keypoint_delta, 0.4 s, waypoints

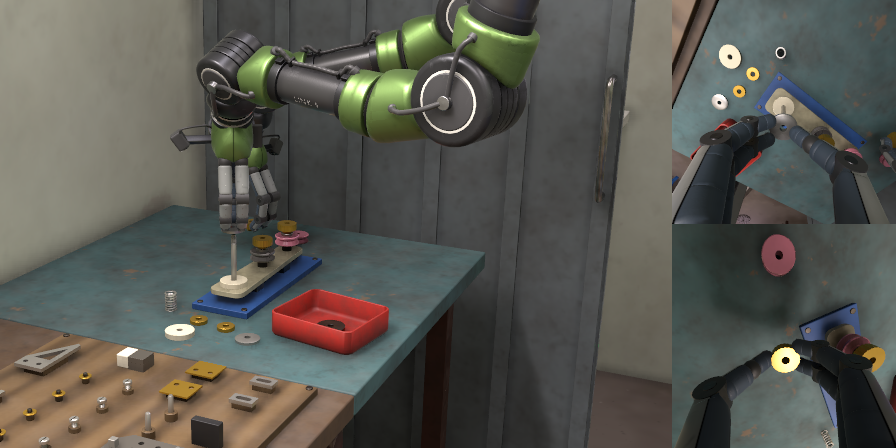R -130 502 1603, 13 99 -11, 76 -17 -62, 19, tips 0 -19 144, 12 17 144, -12 18 145. L -138 426 1381, 0 100 0, -14 0 99, 14, tips 0 15 145, 12 -17 147, -12 -17 147. Base. Camera 560, 1 30 95, 100 -2 0

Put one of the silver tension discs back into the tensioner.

R500500500511497490488502509t500526488i500478490m500476488 L500511500502499487498499515t500471483i500524489m500525488 B500500500
